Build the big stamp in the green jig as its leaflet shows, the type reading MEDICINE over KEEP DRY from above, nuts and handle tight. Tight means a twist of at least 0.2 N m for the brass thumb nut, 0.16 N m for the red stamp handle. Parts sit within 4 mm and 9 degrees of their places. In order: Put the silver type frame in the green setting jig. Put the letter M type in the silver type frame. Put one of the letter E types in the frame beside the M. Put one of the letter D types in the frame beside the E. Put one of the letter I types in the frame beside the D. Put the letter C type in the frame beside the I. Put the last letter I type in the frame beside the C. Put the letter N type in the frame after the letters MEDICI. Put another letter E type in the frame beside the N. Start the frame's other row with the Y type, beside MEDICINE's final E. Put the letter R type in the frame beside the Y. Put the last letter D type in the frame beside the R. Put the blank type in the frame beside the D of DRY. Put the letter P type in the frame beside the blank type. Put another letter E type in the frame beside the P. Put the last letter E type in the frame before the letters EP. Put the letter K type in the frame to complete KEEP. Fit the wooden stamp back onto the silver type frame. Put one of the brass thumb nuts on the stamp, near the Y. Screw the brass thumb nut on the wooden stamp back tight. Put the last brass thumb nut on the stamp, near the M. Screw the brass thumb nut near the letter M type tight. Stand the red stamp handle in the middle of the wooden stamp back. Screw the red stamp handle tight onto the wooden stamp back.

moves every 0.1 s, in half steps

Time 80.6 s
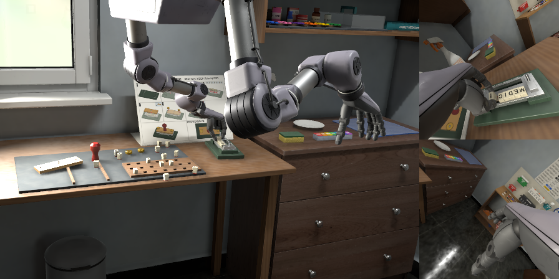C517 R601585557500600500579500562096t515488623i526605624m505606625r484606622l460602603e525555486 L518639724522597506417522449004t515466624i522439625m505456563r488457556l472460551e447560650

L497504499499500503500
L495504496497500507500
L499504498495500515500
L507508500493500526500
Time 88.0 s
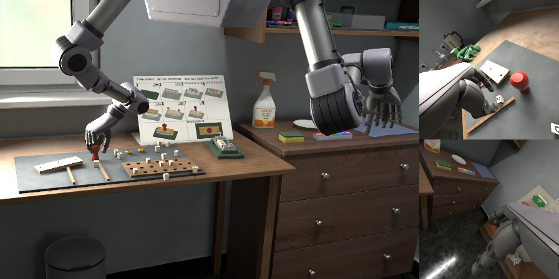C517 R626585589500600500560500580096t515488623i526605624m505606625r484606622l460602603e571555501 L411635648500600500594500533013t515473624i522434625m505456574r489460566l473462559e406546592

L500526500
L500512500
hold
hold
L500500500
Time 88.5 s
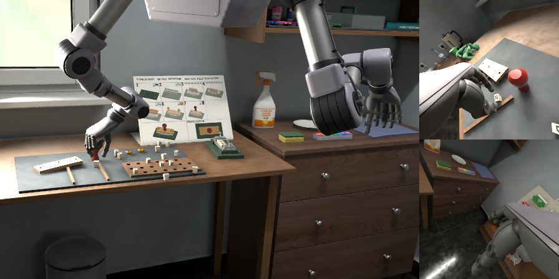C517 R626585589500600500560500580096t515488623i526605624m505606625r484606622l460602603e571555501 L411638648500600500594500533013t515473624i522434625m505456574r489460566l473462559e408548592

L500502500
L493512497500496500500
L488522496500492500500
L491528497500494500500
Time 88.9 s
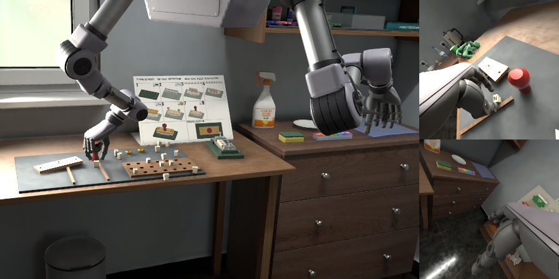C517 R626585589500600500560500580096t515488623i526605624m505606625r484606622l460602603e571555501 L410641648500600500593500536013t515473624i522434625m505456574r489460566l473462559e409549593

L497528499
L502518499
hold
hold
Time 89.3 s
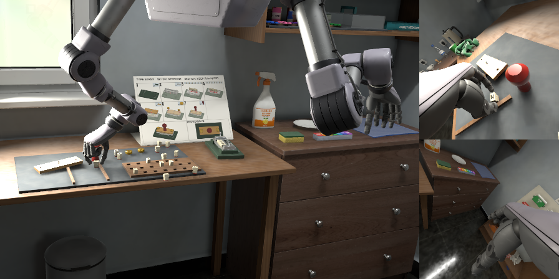C517 R626585589500600500560500580096t515488623i526605624m505606625r484606622l460602603e571555501 L410644648500600500593500536013t515473624i522434625m505456574r489460566l473462559e411550593

hold
Lt501498500i500501500
Lt501495500i500505500
Lt500495500
Lt500496500i500505500
